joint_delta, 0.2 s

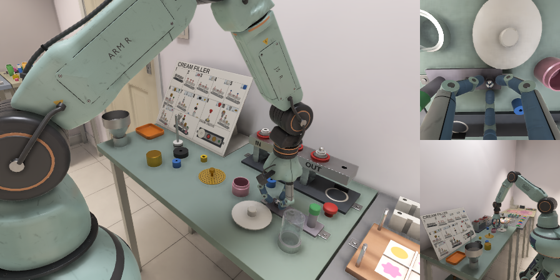R joints 39 41 103 9 30 -84, 371 -322 28, 1 0 -100, 80 60 0, 26, tips 0 -21 146, 18 10 146, -18 10 147. Torso joints 285. Base. Camera -219 -379 519, 81 35 -48, 40 -92 0

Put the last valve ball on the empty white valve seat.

R500503500501497499500t500501500i500500500m500500500 B500500500
